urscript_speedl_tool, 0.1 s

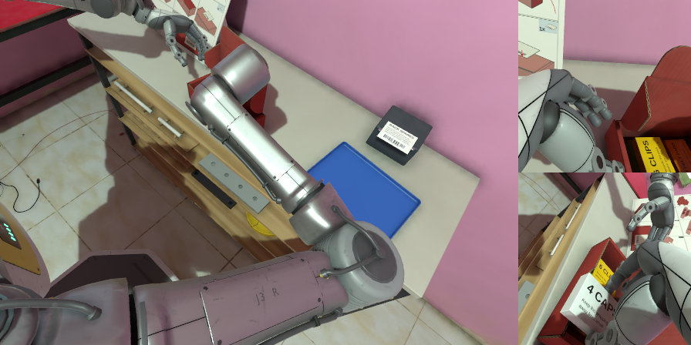R -29 517 504, 25 95 18, -61 1 79, 32, tips 13 17 134, 17 83 135, 7 48 68, -11 47 60. L -138 513 695, 47 64 -60, -71 -13 -69, 53, tips 13 -16 134, 25 -86 135, 7 -86 135, -12 -86 131. Base. Camera 1372, 7 84 53, 100 -9 0

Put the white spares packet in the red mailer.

speedl(in_tool([-0.088, 0.079, 0.083, 0.00, 0.00, 0.00]), a=5) # right
rq_move(213) # right
set_thumb([0.000, 0.000, 0.000]) # right
set_index([0.000, 0.000, 0.000]) # right
set_middle([0.000, 0.000, 0.000]) # right
set_ring([0.000, 0.000, 0.000]) # right
speedl(in_tool([0.000, 0.000, 0.000, 0.00, 0.00, 0.00]), a=5) # left
rq_move(124) # left
set_thumb([0.000, 0.000, 0.000]) # left
set_index([0.000, 0.000, 0.000]) # left
set_middle([0.000, 0.000, 0.000]) # left
set_ring([0.000, 0.000, 0.000]) # left
set_base([0.000, 0.000, 0.00])
